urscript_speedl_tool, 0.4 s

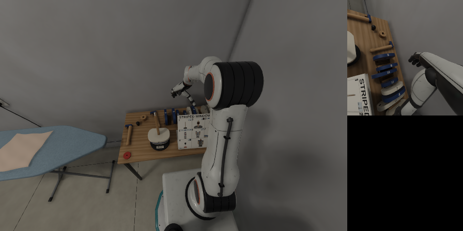R 81 621 670, 32 95 0, -66 22 72, 136, tips 21 -41 161, 30 172 159, 6 173 161, -18 174 155, -41 170 127. Base. Camera 920, 0 77 64, 100 0 0

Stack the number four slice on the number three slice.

speedl(in_tool([-0.129, 0.008, 0.236, 0.06, 0.36, 0.82]), a=5)
rq_move(0)
set_thumb([0.000, 0.000, 0.000])
set_index([0.000, 0.000, 0.000])
set_middle([0.000, 0.000, 0.000])
set_ring([0.000, 0.000, 0.000])
set_little([0.000, 0.000, 0.000])
set_base([0.000, 0.000, 0.000])
